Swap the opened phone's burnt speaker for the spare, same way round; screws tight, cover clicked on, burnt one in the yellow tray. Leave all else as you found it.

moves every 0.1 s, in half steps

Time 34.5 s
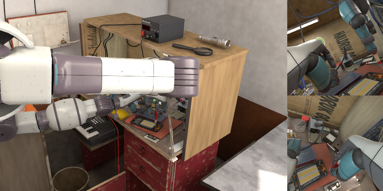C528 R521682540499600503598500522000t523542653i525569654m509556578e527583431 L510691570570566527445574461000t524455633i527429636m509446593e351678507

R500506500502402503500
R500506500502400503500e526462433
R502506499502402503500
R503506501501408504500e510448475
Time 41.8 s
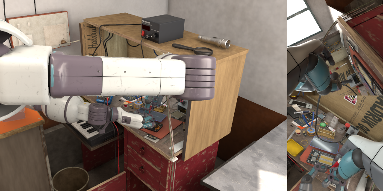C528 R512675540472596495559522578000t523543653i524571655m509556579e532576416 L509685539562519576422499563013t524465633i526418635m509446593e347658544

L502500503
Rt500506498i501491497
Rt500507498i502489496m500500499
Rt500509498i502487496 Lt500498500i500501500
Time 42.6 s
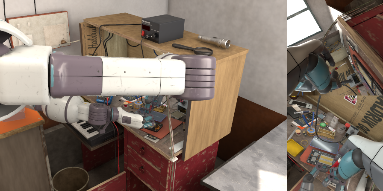C528 R512675540472596495559522578000t523544652i525570655m509556578e532576416 L509685539562519576422499563006t524461633i526423635m509446592e347658544

Lt500499500i500505500
Lt500498500i501505500
Lt500497500i501505500
Lt500496500i501505500
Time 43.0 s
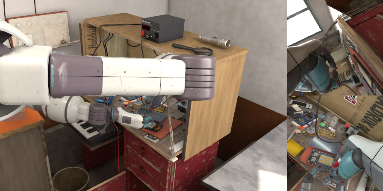C528 R512675540472596495559522578000t523544652i524570655m509556578e532576416 L509685539562519576422499563001t524459633i527429635m509446592e347658544

Lt500496500i500505500
Lt500496500i500504500
Lt500500499i500501499
Lt501498498i501502498m500500499
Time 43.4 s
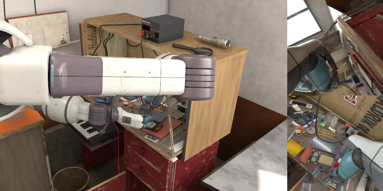C528 R512675540472596495559522578000t523544652i524570655m509556578e532576416 L509685539562519576422499563000t524456634i527432636m509446592e347658544

Lt501496497i501504497m500500496
Lt501495498
Rt500509497i502488496 Lm500500496
Rt500505498i501492497 Lt500497499i500503499m500500496
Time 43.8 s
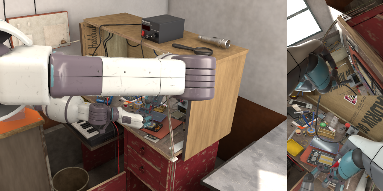C528 R512675540472596495559522578000t522543652i524570655m509556578e532576416 L509685539562519576422499563000t524456632i528433635m509446588e347658544

Rt500504499i501494498 Lt500498500m500500496
Lt500499500i500502500m500500496
Rm500500501
Lt500498499
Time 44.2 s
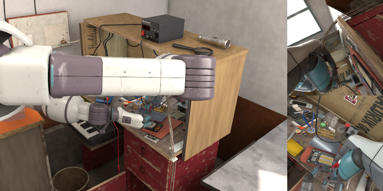C528 R512675540472596495559522578000t522542653i524569655m509556578e532576416 L509685539562519576422499563000t524456633i527433635m509446584e347658544

hold
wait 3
Rt500503499i500497499
Rt500501500i500499500
Rt500499500i500501500
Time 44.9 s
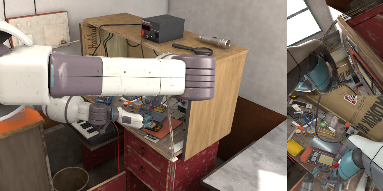C528 R512675540472596495559522578001t522541653i524570655m509556579e532576416 L509685539562519576422499563000t524456633i527433636m509446583e347658544

Rt500499500
Rt500499500i500501500
Rt500498500i500501500
Rt500494500i499505500m500500501 Li500503498m500500501
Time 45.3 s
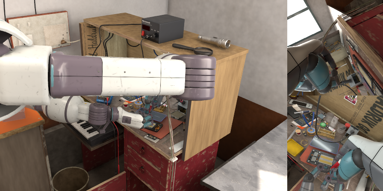C528 R512675540472596494559522578003t522541653i524572655m509556579e532576416 L509685539562519576422499563000t524456633i527433636m509446583e347658544

Rt500493500i499509499m500501504 Lt501497499i501503498m500499500
Rt500492501i499507500m500499508 Li501504498m500499498
Rt499492501i499503500m500499505 Lt501496498m500499497
Rt499492501m500497506
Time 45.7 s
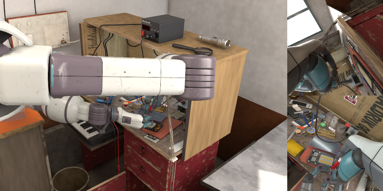C528 R512675540472596495559522578010t523536652i523579655m509555586e532576416 L509685539562519576422499563000t524456633i528433635m509444580e347658544

Rt498493501i500499500m500498505 Lt500495498i500505497
Rt498493501m500500506 Li501505497m500500499
Rm500501503 Lt500495498
Rt497494501m500501502
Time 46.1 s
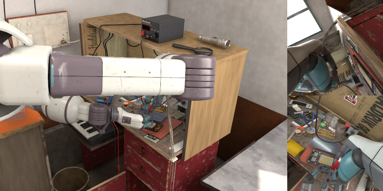C528 R512675540472596495559522578011t523535653i523579655m509554592e532576416 L509685539562519576422499563000t524456633i528433635m509444579e347658544

Rt498501501i500497500
Rt499503501i501495500
Rt499504500i501495500
Rt499505500i501495500 Lt501496499
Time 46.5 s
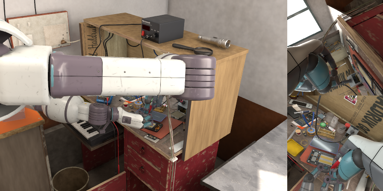C528 R512675540472596494559522578005t522539653i524574655m509554593e532576416 L509685539562519576422499563000t524456633i528433635m509444579e347658544

Rt499504500i501495500 Li500504498
Rt499504500i500499500
Rt499504500i499501500 Lt500498499i500502499m500501501
Rt500502499i500496499 Lm500501503
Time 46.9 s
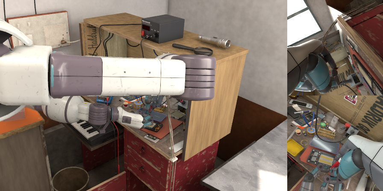C528 R512675540472596494559522578000t521543653i524573655m509554593e532576416 L509685539562519576422499563000t524456633i528433635m509445579e347658544

Rt501506498i502489497m500500497 Lm500501503
Rt502511496i503484495m500499496 Lm500500503
Rt501514496i502485495m500499496
Ri502486495m500500496
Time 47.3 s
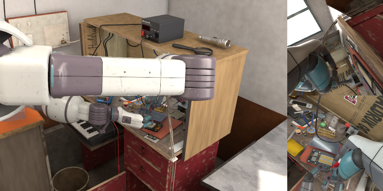C528 R512675540472596494559522578000t521543653i525570655m509553589e532576416 L509685539562519576422499563000t524456633i528433635m509445583e347658544

Rm500500496
Rt502514496m500500496
Rm500500496
hold
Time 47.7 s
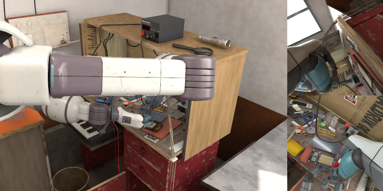C528 R512675540472596495559522578000t521543653i525570655m509554583e532576416 L509685539562519576422499563000t524456633i527433635m509445583e347658544

Rm500500496
Lt500499500i500501500
Lt501500500i500501500
Rm500502498 Lt500501500i500499500
hold
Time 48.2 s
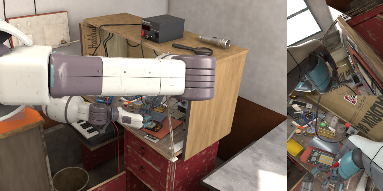C528 R512675540472596495559522578000t521543653i525570655m509555579e532576416 L509685539562519576422499563000t524457633i527432636m509445583e347658544

Lt500501500i500499500
Lt500502500i500498500
Lt500506500i499494499
Lt500508500i498489499m500501505
Lt500509501i498489500m500500507
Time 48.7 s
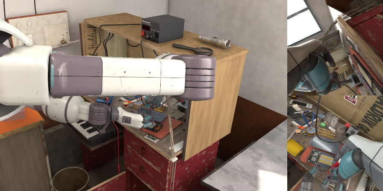C528 R512675540472596494559522578000t521543653i525570655m509556579e532576416 L509685539562519576422499563009t524464633i526423635m509446586e347658544

Lt500505500m500500507
Lt501501500m500500503
Li500499500m500500504
Lt500499500m500500504
Lm499500504
Lm499499503
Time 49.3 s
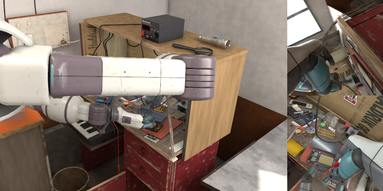C528 R512675540472596495559522578000t521544653i525570655m509556579e532576416 L509685539562519576422499563014t524466633i526418635m508446593e347658544

Lm499499503
hold
L497498495
L485494481m501499502
L476492475498498501500t500497500i500504500m501500499
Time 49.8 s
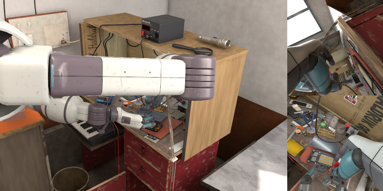C528 R512675540472596494559522578000t521544653i525570655m509556579e532576416 L508684538562519576422499563014t524466633i526418635m508445595e346658543

L471492478496498501500t500493500i501507500
L473492499486492500500t500490500
L470496527470484498500t500492500i501505500e475496502
R504502499502496496500 L468498547459480496500t500498500i500502500
